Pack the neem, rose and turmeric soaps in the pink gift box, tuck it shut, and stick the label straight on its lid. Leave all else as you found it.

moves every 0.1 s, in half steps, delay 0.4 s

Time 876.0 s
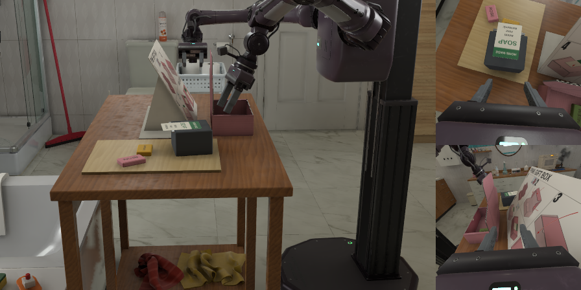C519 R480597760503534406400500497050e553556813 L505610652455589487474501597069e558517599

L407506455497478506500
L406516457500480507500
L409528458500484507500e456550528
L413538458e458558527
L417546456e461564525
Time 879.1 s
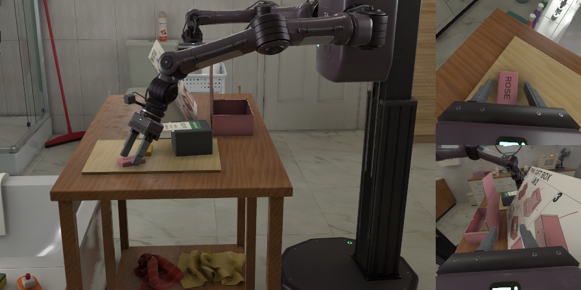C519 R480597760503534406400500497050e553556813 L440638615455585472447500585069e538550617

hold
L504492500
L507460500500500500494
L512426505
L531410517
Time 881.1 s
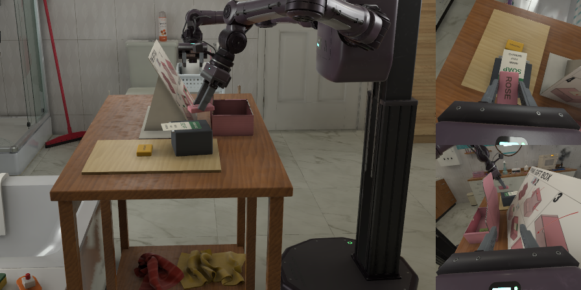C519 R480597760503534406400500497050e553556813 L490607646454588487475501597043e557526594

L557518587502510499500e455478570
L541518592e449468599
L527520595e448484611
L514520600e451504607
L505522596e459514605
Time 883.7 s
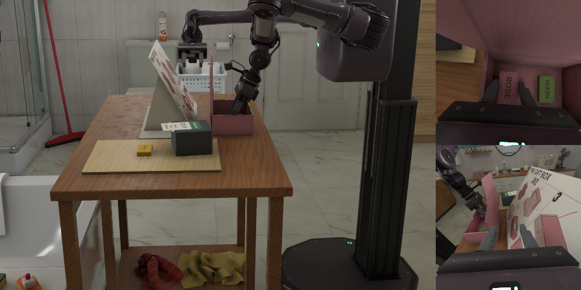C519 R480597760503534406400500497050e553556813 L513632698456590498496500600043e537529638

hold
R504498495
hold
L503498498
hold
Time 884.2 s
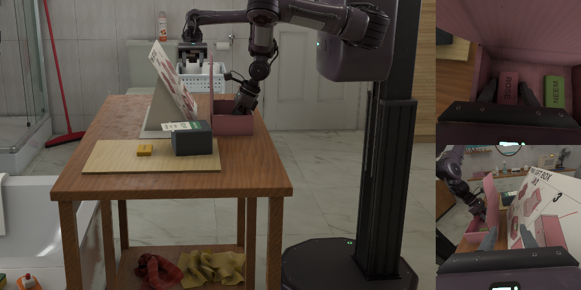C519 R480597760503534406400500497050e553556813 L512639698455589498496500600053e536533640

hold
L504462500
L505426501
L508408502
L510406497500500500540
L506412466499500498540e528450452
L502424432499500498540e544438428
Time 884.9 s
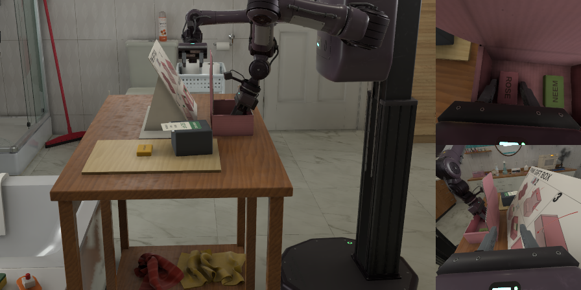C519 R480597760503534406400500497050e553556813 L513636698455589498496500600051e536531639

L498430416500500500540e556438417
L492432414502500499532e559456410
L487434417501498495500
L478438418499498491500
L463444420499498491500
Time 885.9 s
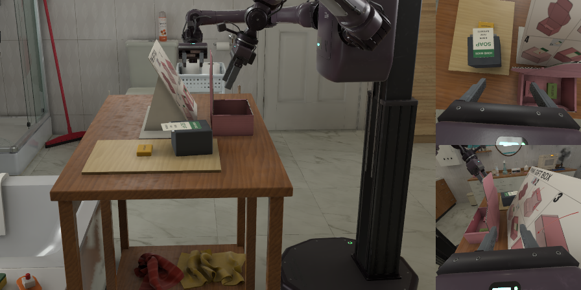C519 R480597760503534406400500497050e553556813 L508594669460592499496500600097e560509603

L413540462499498491500e451526535
L418552466500498493500e448538537
L421560467500498496500e449546539
L424562468501498497500
L427566466
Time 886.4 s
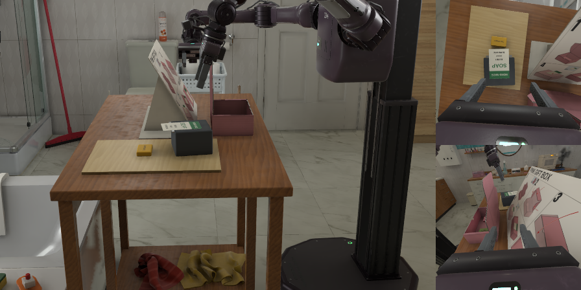C519 R480597760503534406400500497050e553556813 L485592653470595498493500600097e558512602

L430570467
L432570466
L438564469
L464538482
L491512496
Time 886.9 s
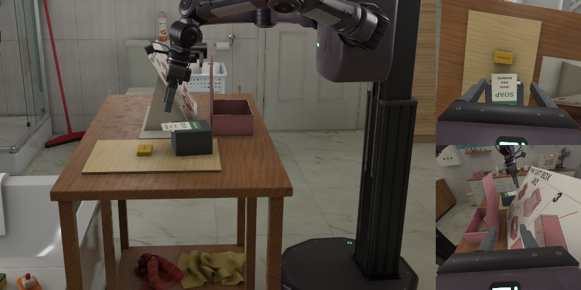C519 R480597760503534406400500497050e553556813 L463609644475597498491500600097e546524612

hold
hold
hold
hold
L503502498
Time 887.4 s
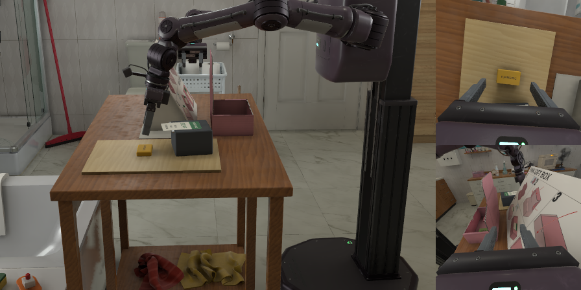C519 R479597760503534406400500497050e553556813 L450622638475597498491500600097e539534621

L505502497
hold
hold
hold
L496528498500504500500
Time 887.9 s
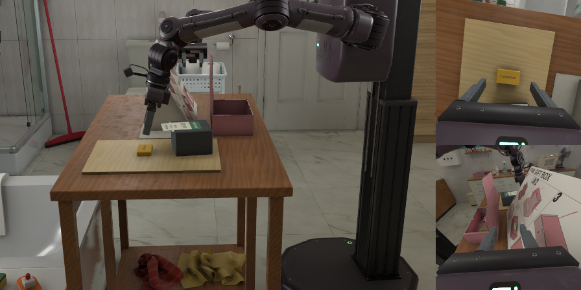C519 R480597760503534406400500497050e553556813 L450622638475597498491500600097e539535621

L490554499500506500500
L488560500e483560531
L490552499500502500500e484558525
L495542496
L498528497
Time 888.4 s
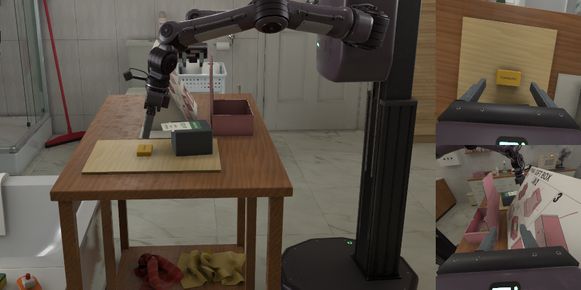C519 R480597760503534406400500497050e553556813 L449626638475597498493500600097e538536621

L499512498499500503500
hold
hold
L505498497500500500470
hold
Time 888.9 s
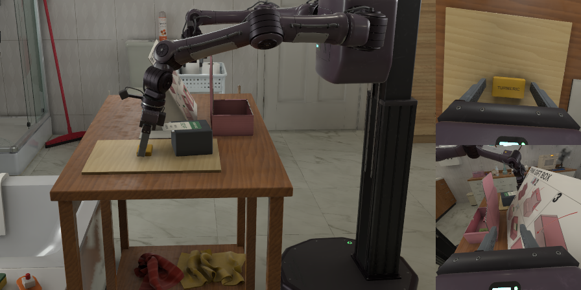C519 R480597760503534406400500497050e553557814 L446638638475597499494500600097e536548626

hold
hold
hold
hold
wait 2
L504492500500502500494
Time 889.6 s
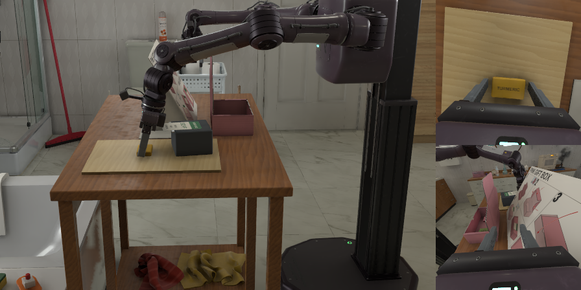C519 R480597760503534406400500497050e553557814 L446638638474597498495500600080e536548626

L501458502500510500500
L499420503499518498500
L502398508500526496500
L513398515499532494500e499460526
L544416521499536494500e510462481
L580438523499538494500
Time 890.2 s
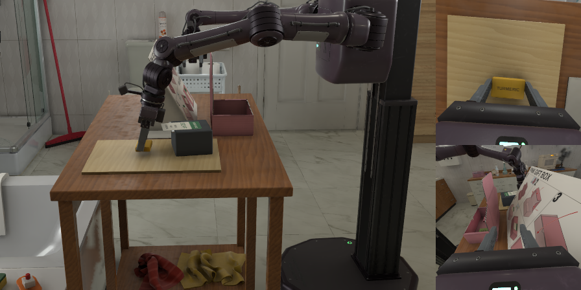C519 R480597760503534406400500497050e553557814 L445632638474597499500501600071e536546626

L601456523500538496500
L609468525500536496500e546458427
L611482528500536496500e544468440
L611490533501538495500e542478448
L611494535501538495500
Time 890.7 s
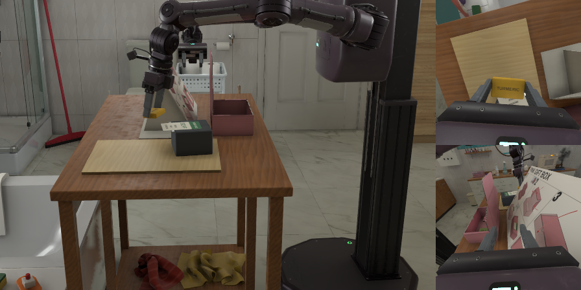C519 R480597760503534406400500497050e553556813 L456610644479598505532502595071e540532619

L608498539502536496500
L605502546503536498500
L603504551503538498500
L598508561502538499500
L589512571502538499500
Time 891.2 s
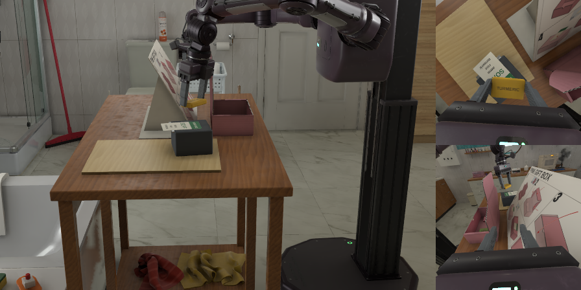C519 R480597760503534406400500497050e553556813 L486605652485598511563501577071e553523600

L578516582503538498500
L564518590504536500500
L544520600504536500500
L526522605505538501500
L510524605505538501500
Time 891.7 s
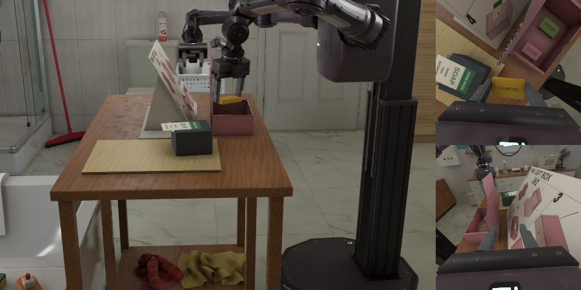C519 R480597760503534406400500497050e553556813 L512607669491598517587500550071e558523595

L497524606506534503500
L486522603506528503500
L481520592504520502500
L488510555504512502500
L497502515
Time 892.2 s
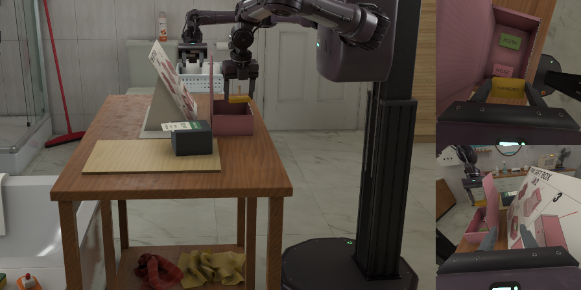C519 R480597760503534406400500497050e553556813 L520614697497597523599499516071e546525611

L502498496
hold
hold
hold
L500498500
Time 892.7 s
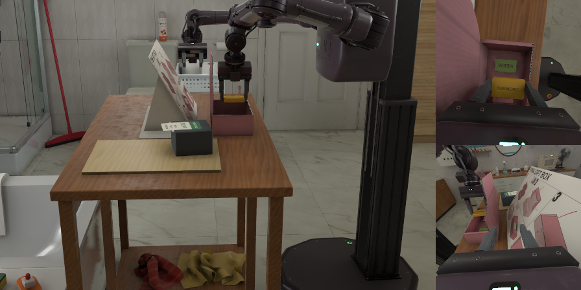C519 R480597760503534406400500497050e553556813 L517618714499597526600500503071e539528627

L501496497
L501496497
hold
hold
hold
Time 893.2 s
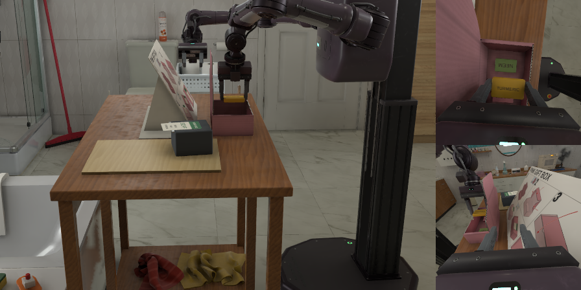C519 R480597760503534406400500497050e553556813 L516618714499597526600500503071e539528627

L499532498
L495564499e488530519
L494576497500500500500
L494570497
L499558498
L502542499500500500510
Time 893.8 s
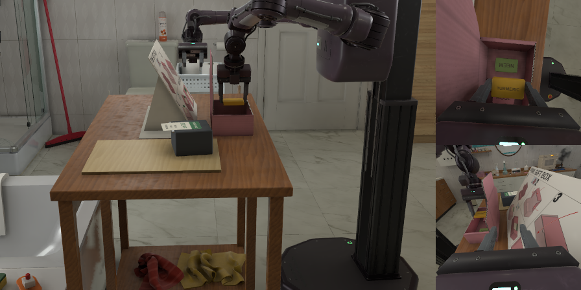C519 R480597760503534406400500497050e553556813 L516622713499597526600500503071e538529627

L501522497500500500508
L502508496
L503502498
hold
hold
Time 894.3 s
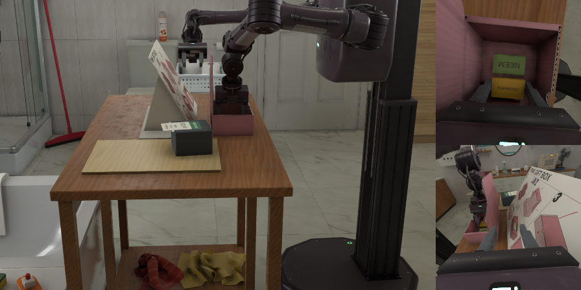C519 R480597760503534406400500497050e553556813 L514639713500597526600499503071e536538631

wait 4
L502498496
hold
hold
hold
R509514467 L504464500
R515528438500498500500e519530510 L506430499500500500460
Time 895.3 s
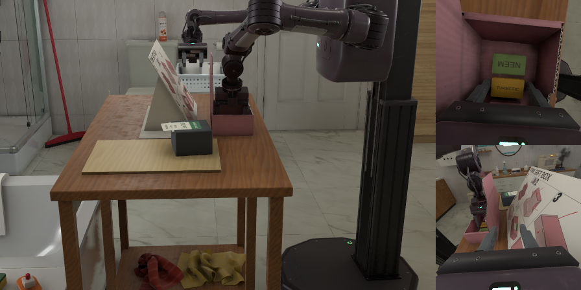C519 R480597760503534406400500497050e553556813 L515639713500597526600500503079e536539631

R522532430e520530511 L508410498500498500460
R520528435 L515406494503500501460
R512518461 L522410478510500501500
L530416460519500501460
R502498496 L528420445523500500470
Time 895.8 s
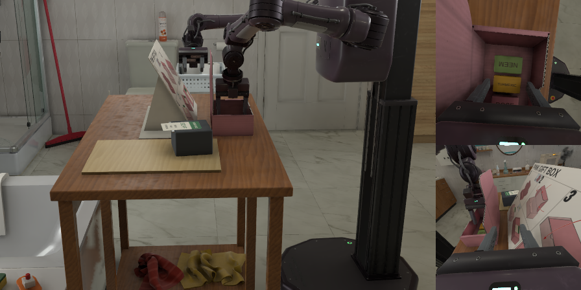C519 R481601751504534406400500496050e555560815 L515629713500597526600500503079e537535629

L521422437526500501500
L511426431528500500500
L499428431530500499500
L483432431530502499500e578514418
L467438431528502500500e568514438
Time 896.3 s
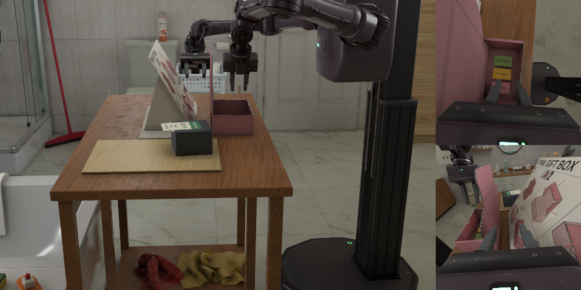C519 R483604745504534406400500496050e558564816 L521605704498592540600500504030e546526610

L446442443529500502500
L430446462529500502500
L421452490526500501500
L424460512522500501500
L454478513512500500500
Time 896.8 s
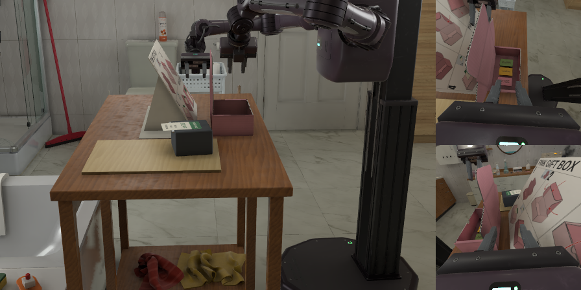C519 R483604745504534406400500496050e558564816 L516587685498577563600500503030e567530584

R504498500
hold
L505498497
hold
hold
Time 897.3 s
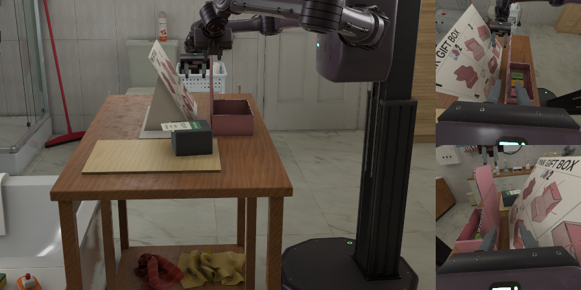C519 R483604745504534406400500496050e558564816 L498577684498565576600499503030e565533584

R501500497 L500502500
R501500497
hold
hold
R509498499 L503514517
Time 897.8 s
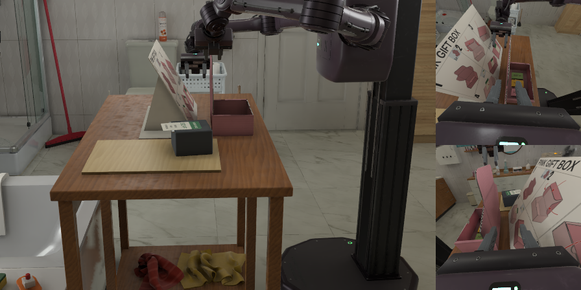C519 R483604745504534406400500496050e558564816 L499577684498565576600500503030e565533584

R513498499 L500530537
L501532541
L500526532
R503498498 L503514517
hold
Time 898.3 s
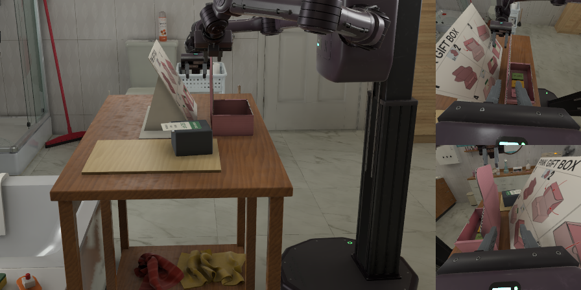C519 R484604745504534406400500496050e558564816 L498580687498565576600500503030e564533585

L503498498
L502498496501498502470
hold
L502498499502500499500
L502498499
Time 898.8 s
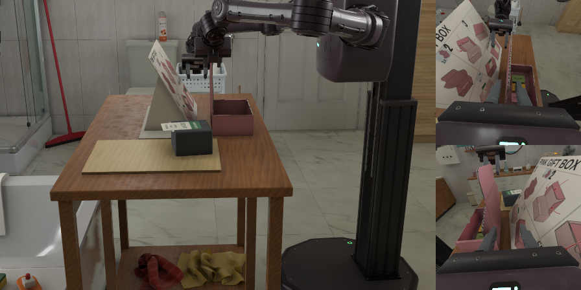C519 R484605745504534406400500496050e559565817 L498584693498565576600500503030e559536588

hold
hold
hold
hold
R508498498
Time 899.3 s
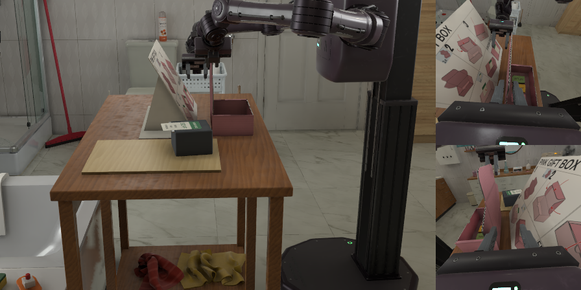C519 R484605745504534406400500496050e559565817 L498584693497564577600500504010e560536588

R528498500
R550498499
R557498488
R555498475
R543498459
R530498448
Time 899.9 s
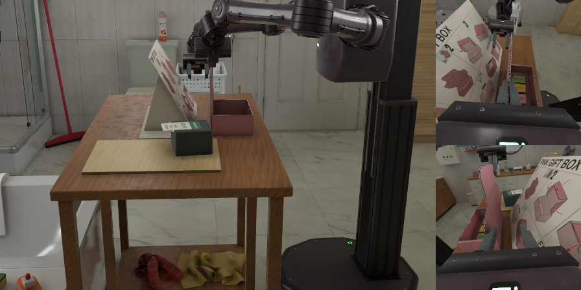C519 R486605745504534406400500496050e562565818 L498584693497564577600500504002e560536588

R513500442
R501500442500500500460
R498502444500500500460
R498504453500500500460
R500504472
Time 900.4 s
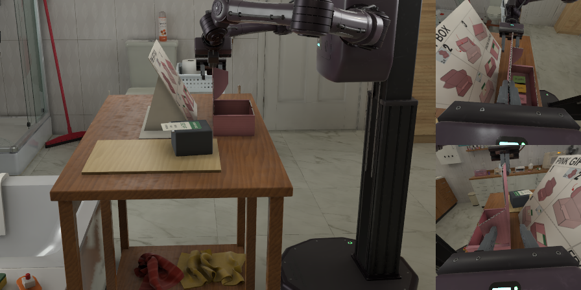C519 R498604737504534406400500496050e572565823 L499584692498564577600499503002e559536588

R501500490500502500464
hold
hold
hold
hold
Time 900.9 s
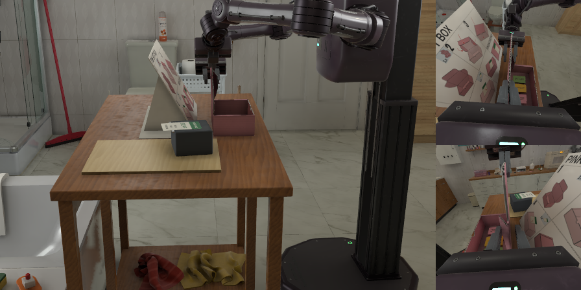C519 R498605725504534406400500495021e567569820 L498584692497564577600500504002e560536588

hold
L503498498500500500516
hold
hold
hold
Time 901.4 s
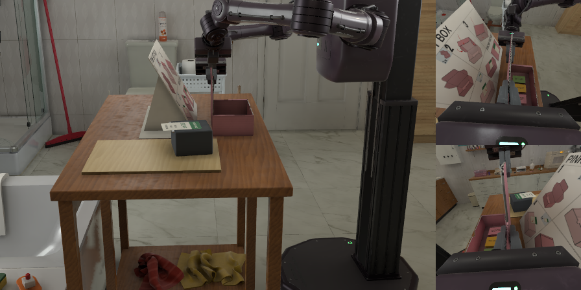C519 R498605725505534406400500495007e567569820 L498584693497564577600500504002e560536588

hold
hold
R503498498499500503500 L501500478500500500482
L502502443
L491518424
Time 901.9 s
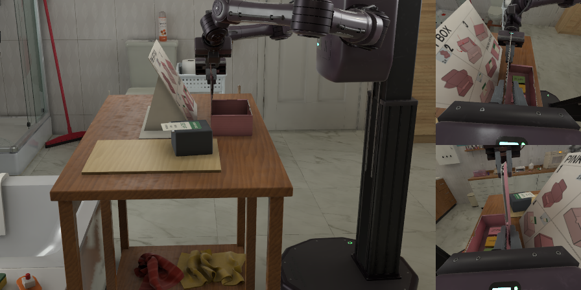C519 R497605725504534406400501496007e568569820 L498584693497564577600500504018e560536588

L473544430
R502500499 L472568452
L491580480
L521562497e502516496
L548530500
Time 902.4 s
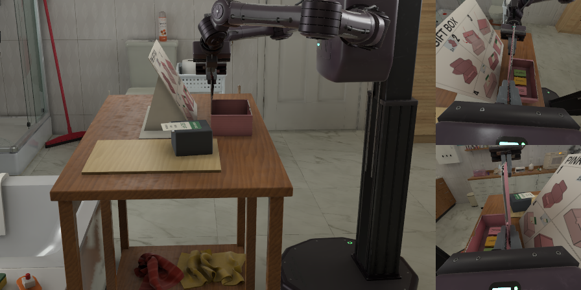C519 R498605725503534406400499496007e568569820 L496587681497564577600500504000e564537584

L560504507
L560500521
R500498500500504504500 L551502533
R503500501501506513500 L541504543
R510500501499508522500 L537508541
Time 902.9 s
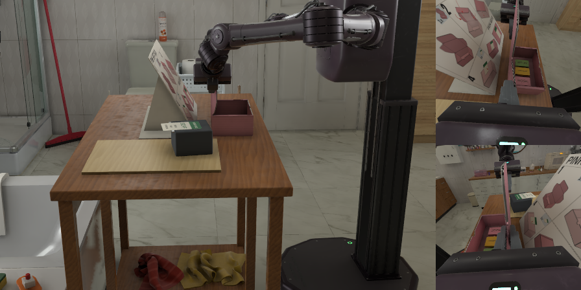C519 R498606725505534406400499495007e568569820 L499602677497564577600500504000e566541582

R515502503499506531500 L535512528
R523504500498504536500 L531514514
R527506498499502538500 L529516506
R527508498499500538500 L526518501
R524508498498500536500 L523520500
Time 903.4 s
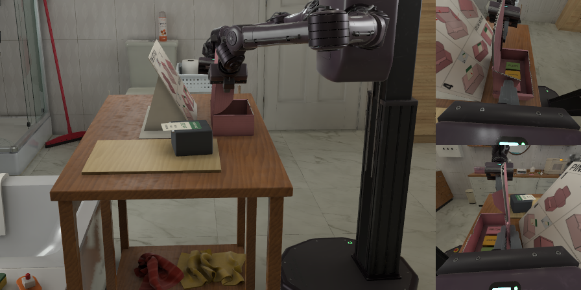C519 R500606725500534406401487495007e570568822 L511603685497564577600500504000e568543580

R524510498498500536500 L522522501
R525512499498498536500 L522524501
R524514498498498536500 L519526501
R522516499498500536500 L516526500
R521514500497500534500 L513520495
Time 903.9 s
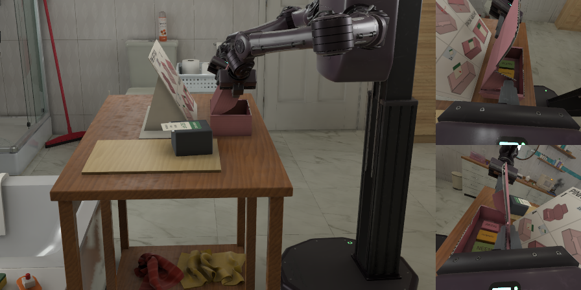C519 R506608725487531406411454497007e581562827 L517609687497564577600500504000e570546578

R516514500498500529500 L509506488
R512510497498498520500 L502474483497492499500
L491434484492480498500
R503500498498500501500 L491416505489472497500e507462500
L502422543491468496500e480458514
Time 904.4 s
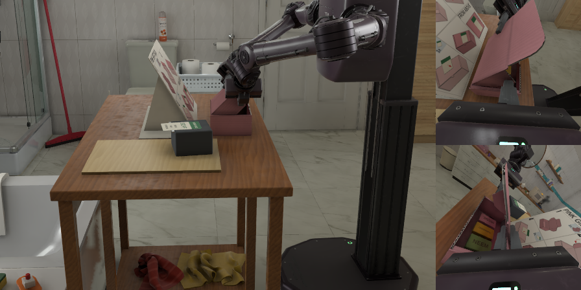C519 R511612726478524405432427497007e586558828 L521615686497564577600500504000e572548577

L510438573491468496500
L516454588492468498500
L520468595493468500500
L521480596495466499500
L521488596496468498500e412448616
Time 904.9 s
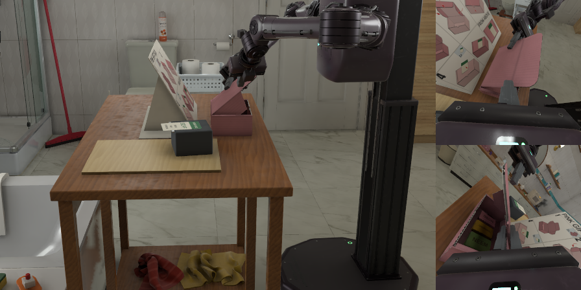C519 R512613725477523405436423497007e587558828 L521598690483570570597498526000e574541577

L519496593497470499500e423450630
L517500569498476501500e448464606
L511500531
R502500499 L504498502
hold
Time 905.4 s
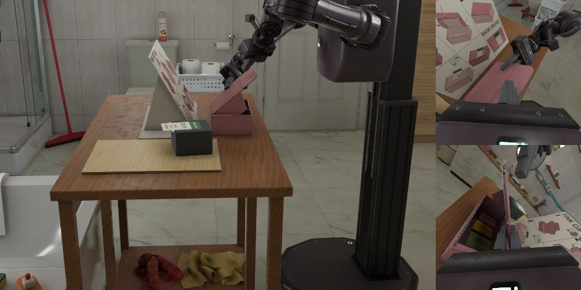C519 R512613725477522405436423497007e587558828 L526591716465574557584499554000e551529599

hold
hold
L503498501
L503498501
hold
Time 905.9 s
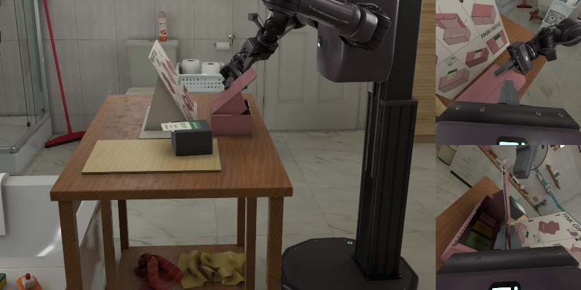C519 R512613725477523405436423497007e587558828 L527592723460574554580500560000e545524613

hold
L521520497500504500500
L539542496500506500500
L536554495
L526560497
L510564497497502499500
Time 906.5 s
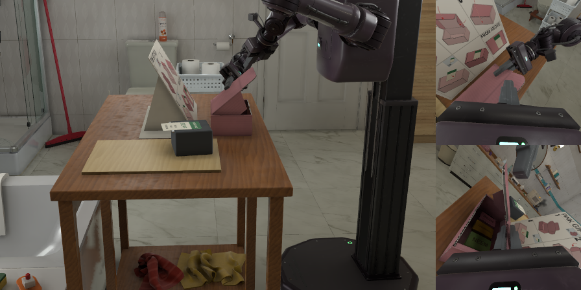C519 R512613725477522405436423497007e587558828 L527592723460574554580500560000e545524614

L491562496
L475558496
R499496498498500501500 L467552496e496534493
R503502498498500513500 L479544496e496526498
R512508497499500522500 L497538495e497520499
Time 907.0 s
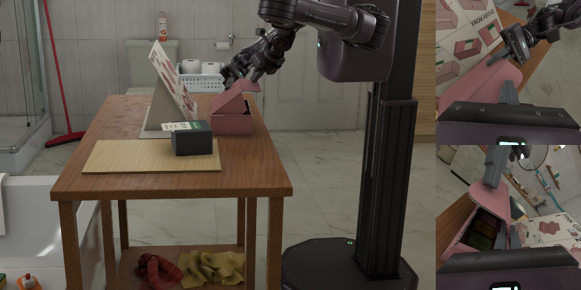C519 R513613726477522405437422497007e587558828 L533605723461574555582500558000e541532615

R515512498497500527500 L507528496
R515512498498498529500 L509520495
R513512499500498523500 L512508497
R511510498498498517500 L514496496
R510508497499498510500 L510492497
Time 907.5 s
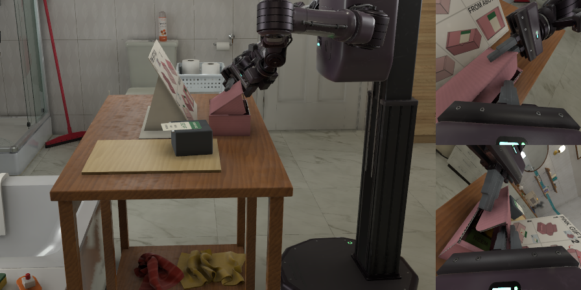C519 R513615726474520405445417497007e587558828 L528618723462574555582500557000e540540614

hold
hold
R503506498501500502500
hold
hold
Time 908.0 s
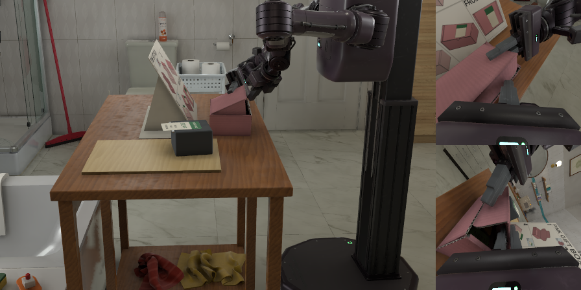C519 R514617726472514405461408498007e587560828 L532620722462575555582500557000e540541615

R503500498
hold
L502498496
hold
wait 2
L511460496
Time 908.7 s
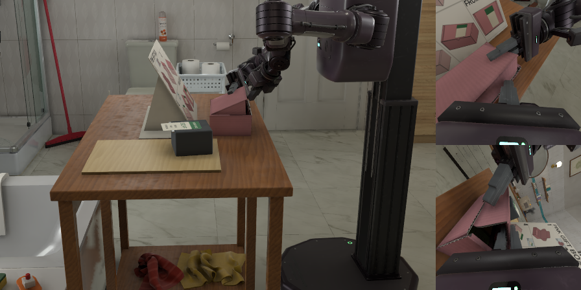C519 R515618726472514405462408497007e587560828 L531620722462575554582500557000e540541615

L513426490
L479430484500502500500
L442456483e523476464
L443496485
R503500498500500500521 L464528490
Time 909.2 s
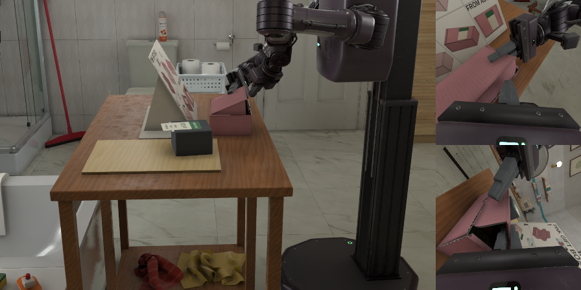C519 R515618726472514405462408497007e587560828 L533614722462574555582500557000e540539614

L486526496
hold
hold
hold
hold
